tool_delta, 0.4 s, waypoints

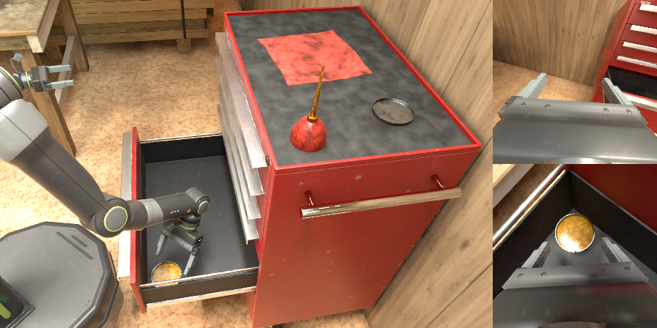R -180 1063 584, -32 82 -48, -83 0 56, 102. L -628 832 1213, 91 7 40, 41 -7 -91, 110. Camera 1150, 3 73 69, 100 -4 0

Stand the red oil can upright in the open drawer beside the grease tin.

R502500497500500500500 L504501499500500500500
